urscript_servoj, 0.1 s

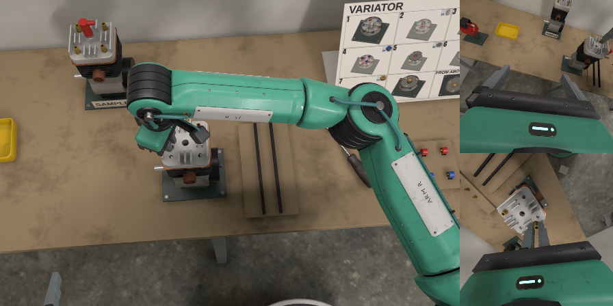R joints 103 9 -83 67 -82 103 -156, 663 5 296, -1 0 -100, -57 82 0, 9. L joints 50 58 -6 124 -105 95 20, 546 353 362, 72 -29 -64, -38 -93 -1, 110. Torso joints 559. Base. Camera 305 87 1113, 31 -20 -93, -55 -83 -1
servoj([1.7907, 0.1625, -1.4475, 1.1623, -1.4276, 1.8031, -2.7228]) # right
rq_move(234) # right
servoj([0.8672, 1.0193, -0.1001, 2.1704, -1.8335, 1.6520, 0.3501]) # left
rq_move(0) # left
set_torso([0.559])
set_base([0.000, 0.000, 0.0000])

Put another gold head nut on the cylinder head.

servoj([1.7802, 0.1568, -1.4511, 1.1632, -1.4340, 1.7905, -2.7178]) # right
rq_move(254) # right
servoj([0.8690, 1.0187, -0.1012, 2.1703, -1.8334, 1.6525, 0.3504]) # left
set_base([0.000, 0.000, 0.0005])
